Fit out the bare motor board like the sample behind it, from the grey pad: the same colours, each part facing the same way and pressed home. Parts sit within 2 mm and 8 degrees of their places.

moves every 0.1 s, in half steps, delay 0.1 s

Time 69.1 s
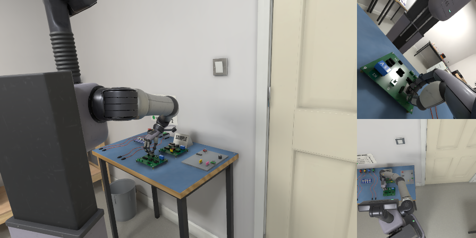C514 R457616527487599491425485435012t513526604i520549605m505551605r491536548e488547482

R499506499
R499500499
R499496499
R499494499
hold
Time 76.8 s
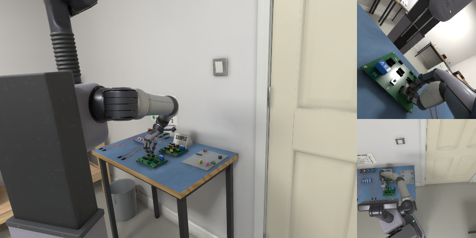C514 R457615527488599491426485434010t512528604i521549605m506551605r491537547e488547482

R499496499t503511497i498493498m499494498
Rt502510497i498493498m499496498
Rt501509498i498494498m499497499
hold
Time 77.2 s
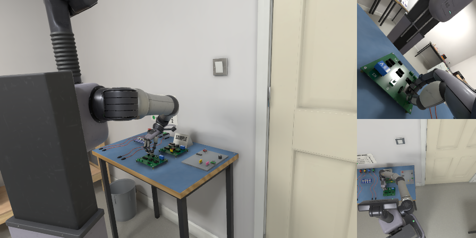C514 R457615527488599491426485434011t513526604i520549606m505550605r491537547e488547482

Rt501508498i499495498m500498499
R497498497497496497500
R497498497497492494500t500508498
R496502498
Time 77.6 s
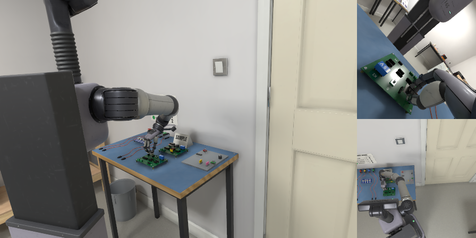C514 R457615527489599490427485433011t513526604i520549605m505551605r491537547e488547482

R496506498r500499500
R499508499499498499500
R499510499r500499501
R499508499t500507498i499496499
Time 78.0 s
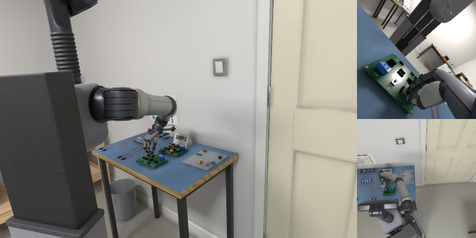C514 R457616527491599489429486431011t512526604i520549605m505551605r491536547e486547483

R499508499
R499504499
hold
hold
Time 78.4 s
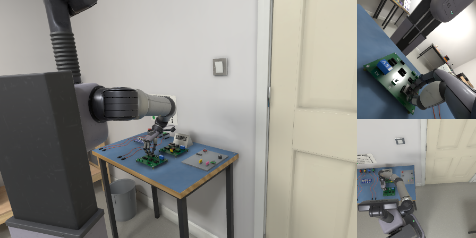C514 R457617527491599489429486431011t511526604i520549605m505551605r491535548e485548484

R499504499t501517494i499491497m500493498r500500501
R499506499t503529486i497485493m500487494
R499510499t506538478i496479490m499482491
R499516499r500500499
R499520499i497479490
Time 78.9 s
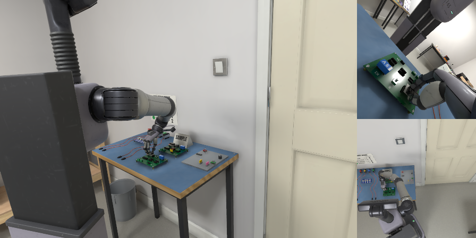C514 R457617527491599489429486431009t511528604i519549605m506550605r491535549e484548484

R499526499t506536479r500501498
Rt507536479m498482490
R500524497
R500516497
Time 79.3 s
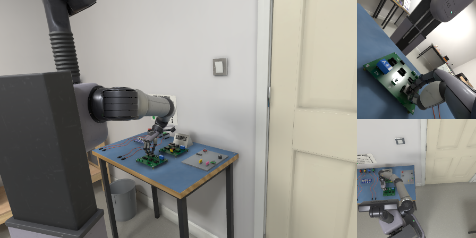C514 R457617527490599489429485431009t511528604i520549605m506550605r491536547e483549484

R500506497
R500500497
R500498497
hold
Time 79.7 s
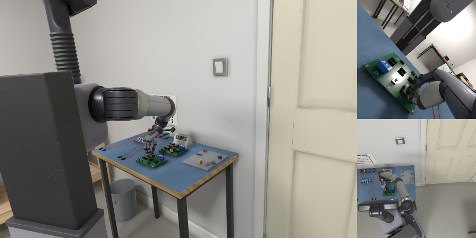C514 R457617527491599489429485431008t511528604i520548605m508550605r491536547e484548484

hold
hold
R500494497t507531484i496483492m496485492
R500490497t505524490i497487495m496489495
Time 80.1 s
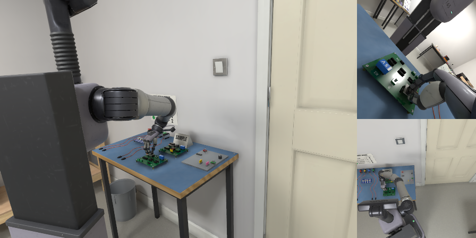C514 R457617527491599489429486431008t510528604i520548605m508550605r491536547e485548483

R501488499t505519493i496490496m496491496
R501490499t506515495i495494498m496492497
Rt506513496m498493497
Rt505512497i499494498m499494498
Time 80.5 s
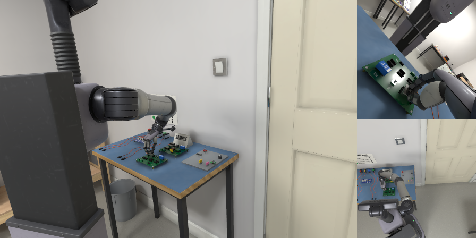C514 R457616527491599489429486431010t510527604i520548606m506551605r491536547e486547483

Rt503510497m500495498
Rt502510497m500496499
R499498499t502509497i498494498m500497499
Rt501509498i498495498m500498499
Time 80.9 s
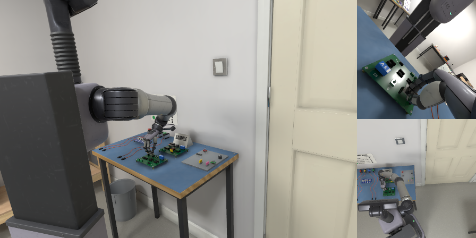C514 R457615527491599489429486431011t512526604i521549606m505550605r491536547e486547483

R499498499503498500500t501508498
Ri499495498
R501500499503498500500
R501502499t501508498r500500501
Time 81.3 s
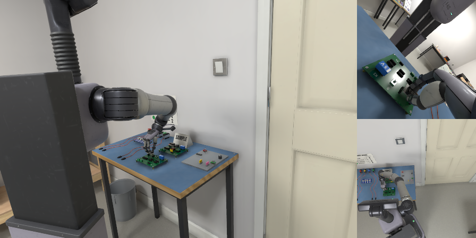C514 R457615527491599490429486431011t511526604i519549606m506550605r491536547e486547483

R499506499
R499510499
R497510500r500499500
R497514500
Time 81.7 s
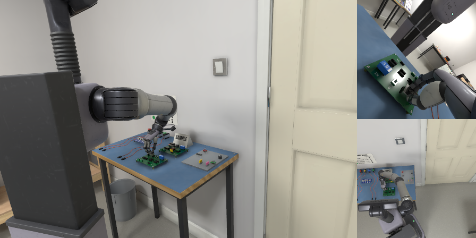C514 R457616527491599490430487430011t511526604i520549605m506550605r491536548e486547483

hold
hold
hold
R497506500
R497500500t500507498
